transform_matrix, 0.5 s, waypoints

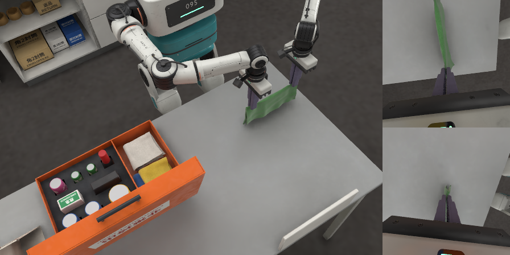R 474 53 139, 0 0 -100, -100 0 0, 4. L 474 254 138, 0 0 -100, -100 -1 0, 4. Base. Camera 1114 -496 1253, -51 22 -83, 51 86 -8
right matrix: 0.002 -1.000 0.002 0.474 -1.000 -0.002 0.002 0.053 -0.002 -0.002 -1.000 0.139; gripper: 0.004
left matrix: 0.005 -1.000 0.004 0.474 -1.000 -0.005 0.000 0.254 0.000 -0.004 -1.000 0.138; gripper: 0.004
base: 0.000 0.000 0.000

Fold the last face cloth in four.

right matrix: 0.002 -1.000 0.002 0.474 -1.000 -0.002 0.001 0.053 -0.001 -0.002 -1.000 0.140
left matrix: 0.006 -1.000 0.005 0.474 -1.000 -0.006 0.000 0.254 0.000 -0.005 -1.000 0.140
